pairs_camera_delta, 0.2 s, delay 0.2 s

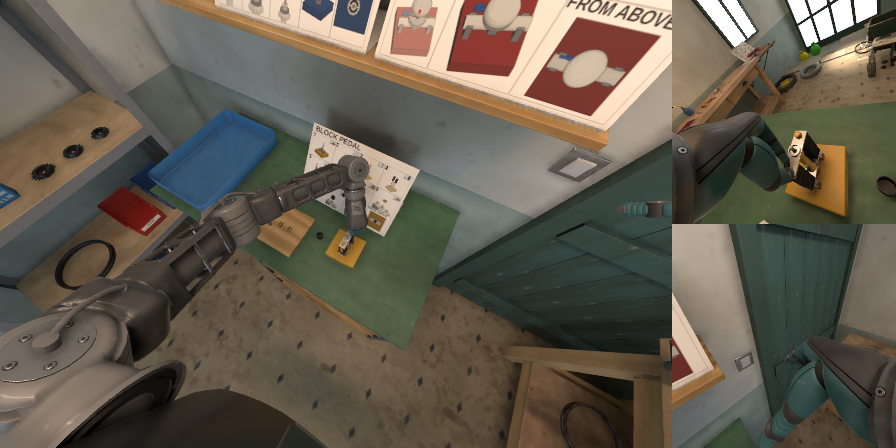R 415 -17 269, 0 -15 99, 100 1 0, 96, tips 15 -12 123, 21 106 124, 4 106 125, -13 107 122. L 53 20 777, 0 44 90, -19 -88 43, 1, tips 15 -36 123, 16 -58 124, 7 -45 63, -10 -42 56. Base. Head 31 64. Camera 846, 0 -44 -90

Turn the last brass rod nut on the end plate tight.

R: position x=+0 y=+0 z=+0 | L: position x=+0 y=+0 z=+0 rotation rx=+0.5 ry=-8.0 rz=-16.2 grip=+1 thumb thumb_x=+0 thumb_y=+1 thumb_z=+0 index index_x=+0 index_y=-1 index_z=+0 middle middle_x=+0 middle_y=+1 middle_z=+0 ring ring_x=+0 ring_y=+1 ring_z=+1 | base forward=+0 left=+0 turn_left=+0.0
